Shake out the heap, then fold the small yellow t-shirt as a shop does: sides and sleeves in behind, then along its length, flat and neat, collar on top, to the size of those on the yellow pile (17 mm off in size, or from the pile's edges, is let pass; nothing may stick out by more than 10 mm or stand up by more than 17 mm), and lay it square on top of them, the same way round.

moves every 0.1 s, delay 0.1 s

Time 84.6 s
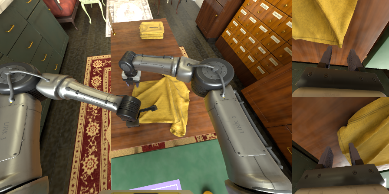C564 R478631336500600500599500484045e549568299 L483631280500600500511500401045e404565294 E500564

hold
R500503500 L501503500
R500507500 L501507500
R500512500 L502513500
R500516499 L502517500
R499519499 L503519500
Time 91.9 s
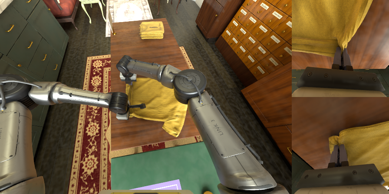C564 R472643347500600509600500496003e536577297 L469644291500600500496500400003e392571288 E500564

hold
hold
hold
hold
hold
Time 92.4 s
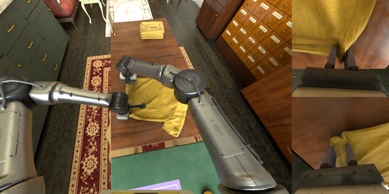C564 R472643347500600509600500496035e536577297 L469644291499600500496500400033e392571288 E500564

R499500500 L500500499
R496500500 L500500496
R493500500 L500500493
R491500500 L499500491
R490500500 L499500491
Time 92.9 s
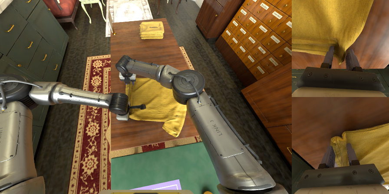C564 R470643347500600509600500496035e533578296 L469644289499600500496500400035e392571288 E500564

R491500500 L499500491
R492499500 L500499492
R495495500 L501496494
R496491500 L501491497
R497486501 L501486498
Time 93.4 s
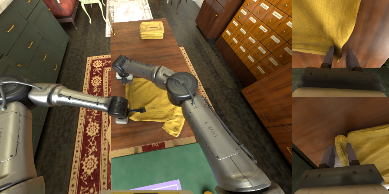C564 R466642347500600508600500496035e529578295 L469643285499600500496500400035e392571288 E500564

R496483500 L500482497
R496480500 L499480497
R498478500499501500500 L499479498
R500477501499504500500 L499478498
R505478503499508500500e505485502 L497479500
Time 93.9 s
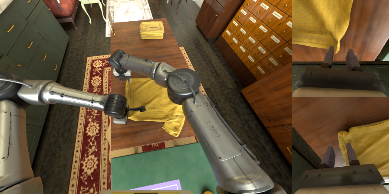C564 R465632348500600508600500495035e529572295 L469633284499600500496500400035e390565287 E500564

R513479505500513501500e511483504 L494480503
R522479507499516501500 L491482505499500500500
R530479509499517501500 L489483508
R537480511499517500500 L486484510
R542482513499517500500 L484485513e486489488
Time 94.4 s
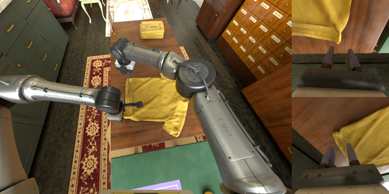C564 R474621351501600507596501471035e539564297 L465622286500600500496500400035e384559282 E500564

R546483513498517501500 L483486514
R548485514498517501500e536488502 L484487516
R548487513499517501500e535489501 L485488517
R546488513499517500500e531491499 L486489518
R543490512499517500500e527494499 L487491519
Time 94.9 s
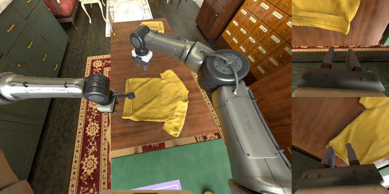C564 R498613357501600505582502443035e557559298 L457616294500600500496500400035e378555276 E500564

R538492510499517501500 L490492519
R533494509499515501500 L493493521
R529496508499513500500 L495494522
R526497507499512500500 L497495524
R524497506499511500500 L498495526
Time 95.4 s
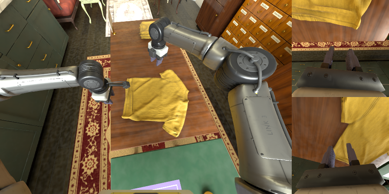C564 R516610362501600503564501423035e568557297 L452612305500600499496499400035e377555276 E500564

R524497506499511501500 L499495528
R523497506500511501500e511497498 L500495531e510497509
R522498506500511500500e510496498 L501495533e512496509
R521498506499511500500 L502495535e515497511
R520499505499511500500 L502496536e516500512
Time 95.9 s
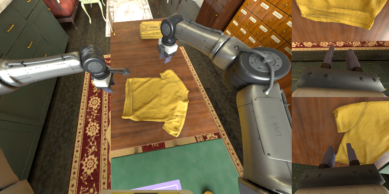C564 R528608365501600501548501412035e573557296 L453609320500600499496499400035e383554281 E500564

R518499504499511501500 L503497537e518501513
R516499503500510501500 L504498536e519501513
R513500503500509500500 L504499533e519501512
R511499502500508500500 L504499529
R508499502499507500500 L504499525
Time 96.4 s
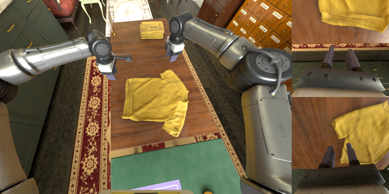C564 R536608367500600500531500405035e577557296 L454608338500600499496499400035e393555287 E500564

R507499502499505500500 L504499521
R504501501500504500500 L503500517
R503501500500503500500 L502501512
hold
hold
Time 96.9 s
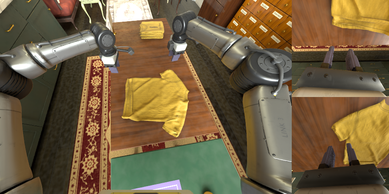C564 R539608367500600500523500403035e577557295 L456608347500600499496499400035e399556290 E500564

R500500500
hold
L500499500500499500500
L501499499500497500500
L502500497500495500500
L503501495500493500500
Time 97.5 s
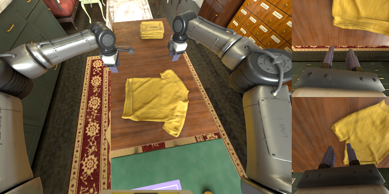C564 R539608367500600500523500403035e578557295 L456608347500600500498500400035e398556290 E500564

L503501495500491500500
L503500494500489500500
L504501493500487500500
L505502492500485500500e498496498
L505503491500483500500e499496499
